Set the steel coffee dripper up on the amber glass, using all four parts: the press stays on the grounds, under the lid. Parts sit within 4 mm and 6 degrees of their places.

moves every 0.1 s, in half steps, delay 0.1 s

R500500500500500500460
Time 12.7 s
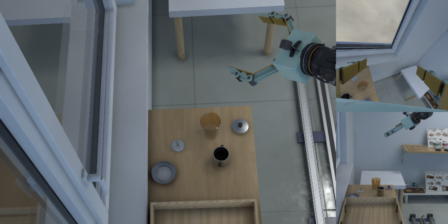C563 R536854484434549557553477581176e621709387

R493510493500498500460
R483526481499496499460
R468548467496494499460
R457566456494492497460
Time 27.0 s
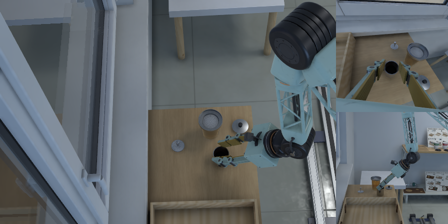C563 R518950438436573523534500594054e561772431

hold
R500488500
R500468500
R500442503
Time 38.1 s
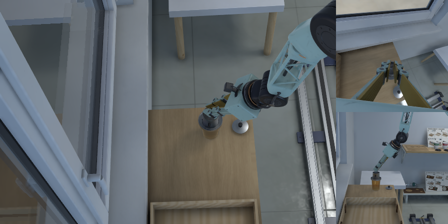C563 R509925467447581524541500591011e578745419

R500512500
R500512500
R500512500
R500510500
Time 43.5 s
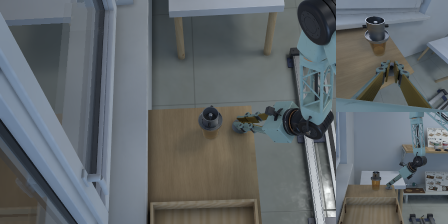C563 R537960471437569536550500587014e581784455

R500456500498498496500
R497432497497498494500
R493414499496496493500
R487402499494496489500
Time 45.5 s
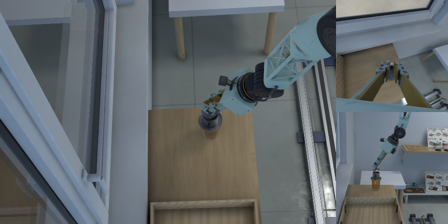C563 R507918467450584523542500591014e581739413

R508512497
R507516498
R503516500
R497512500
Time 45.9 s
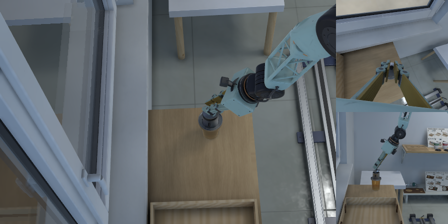C563 R509921467450584522542500591014e580741415

R493508502
R493504502
R496504502503500503500
R501504499507500513500
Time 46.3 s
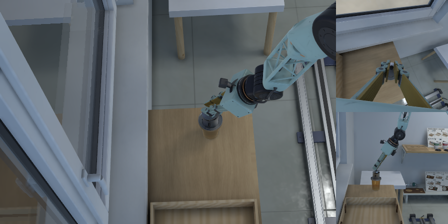C563 R507923467451584522542500591014e579742416

R506506497510500521500
R510508498512500525500
R511508497510500524500
R510506498507500518500
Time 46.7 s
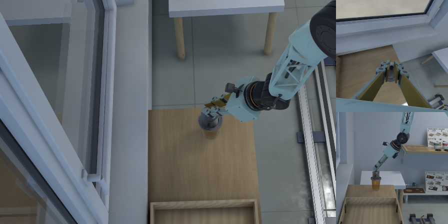C563 R509924466439574529542500591014e578747422

R506504500504498510500
R503502497502498504500
hold
R500500500
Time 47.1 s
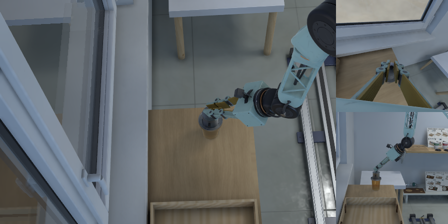C563 R510925466435570530542500591014e578749425

hold
R500500500500500500514
hold
hold
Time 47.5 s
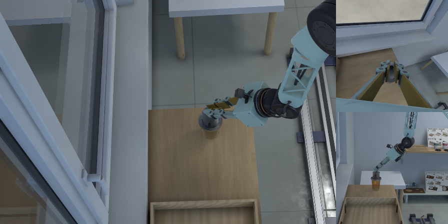C563 R510925466435570530542500591014e578749425

hold
hold
hold
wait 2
R506482497500500500540
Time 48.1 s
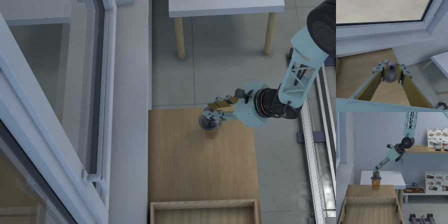C563 R510925466435570530542500591028e578749425

R514460494500500500540
R525436488500500500540
R535428484500500500540
R541430481499500499540
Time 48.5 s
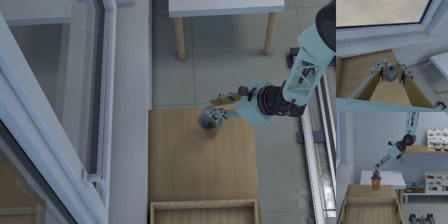C563 R513915465435570530542500591048e586739418

R541438481499500499540
R531456485500500500540
R522474488
R511490497
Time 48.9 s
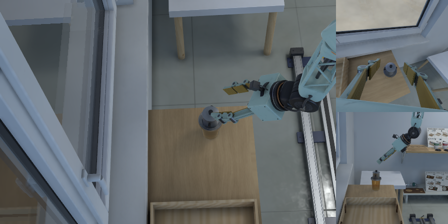C563 R521904461435570531542499591106e594730411

R503498500
hold
hold
hold
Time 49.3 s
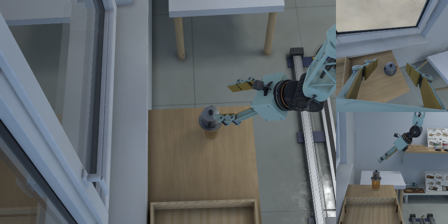C563 R522903461435570531542499591110e595730411

hold
hold
hold
hold
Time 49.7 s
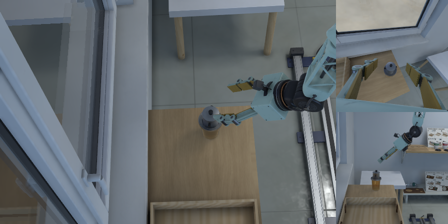C563 R522903461435570531542499591110e595730411

hold
hold
hold
hold
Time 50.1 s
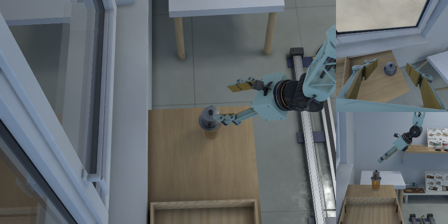C563 R522903461435570531542499591110e595730411

done
